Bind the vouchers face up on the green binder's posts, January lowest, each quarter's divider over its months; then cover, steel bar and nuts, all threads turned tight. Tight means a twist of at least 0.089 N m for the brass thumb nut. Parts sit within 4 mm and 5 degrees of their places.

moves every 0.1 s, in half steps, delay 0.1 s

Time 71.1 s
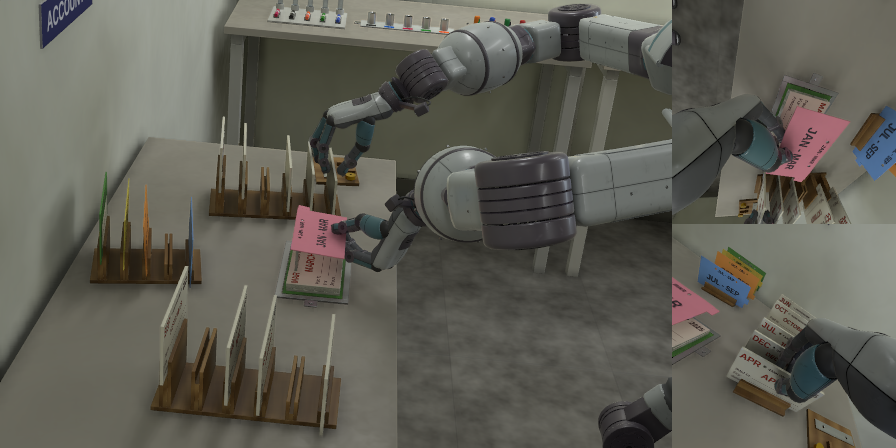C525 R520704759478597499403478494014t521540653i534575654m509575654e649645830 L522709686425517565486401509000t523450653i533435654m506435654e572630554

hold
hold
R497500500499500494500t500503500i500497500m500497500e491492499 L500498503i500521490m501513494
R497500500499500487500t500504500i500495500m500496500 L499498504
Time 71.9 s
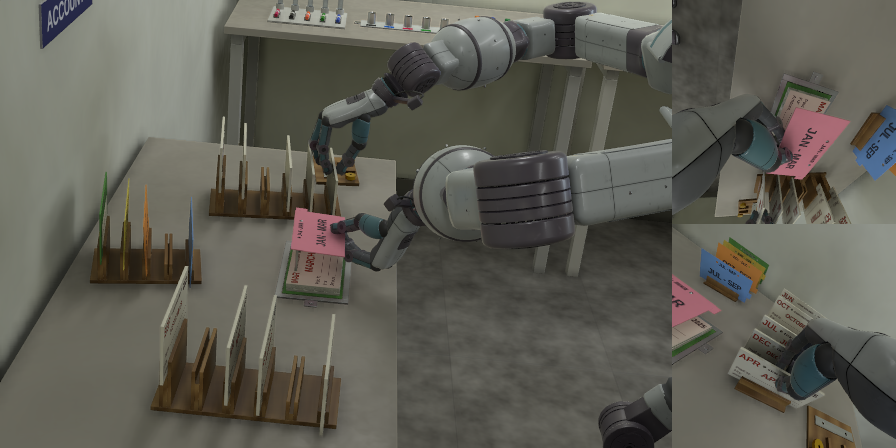C525 R519704759489599499401489494004t521545653i534569655m509570654e644643829 L522709687425517564486401509000t523450653i530434654m507435655e571630554

Rt501500500i500499500m499500500 L499500494i500521490m499512494
Rt502514495i498494497m499495497 L504500495
R500498500t504528488i497488494m499489493 L504500498
R500490500t505536483i496482492m499484491 L506500499m502512493
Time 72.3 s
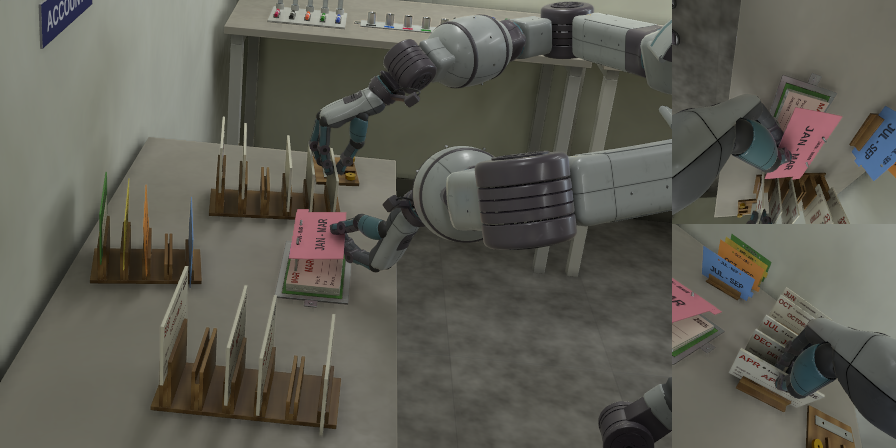C525 R519704759490599499401490494000t521547653i533567655m509568654e644643828 L522709686425517564486401509000t521450653i527434654m505436654e572630554

R501474498 L508500503
R501456496i496482492m497484491 L506498505
R501438481t504534484 L505498506
R502426467 Lm500511494
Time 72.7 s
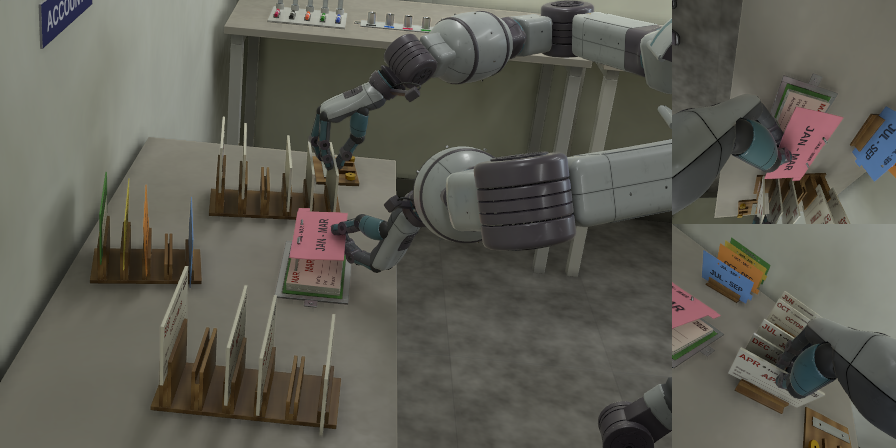C525 R519698759489599499401489494000t521548652i534567654m509567654e643642829 L522709686425517564486401509000t522450653i527434654m507436654e572630554

R504420454e471480492 L502500504
R503422448 L502500501
R502442457 L503500500
R503462472 L504498498
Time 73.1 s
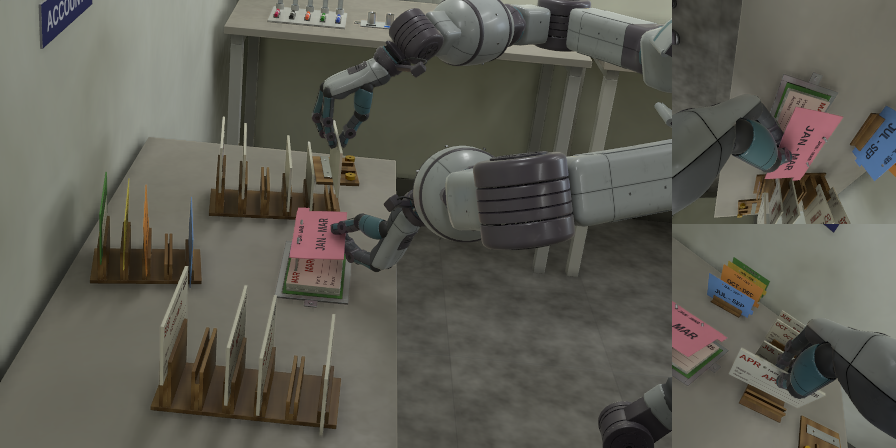C525 R520683749489599499401489494000t521548652i534567654m506567654e638639827 L522709686425517564486401509000t522450653i527434654m507436654e572630554

R501482488
R501492496 L503500500
hold
hold
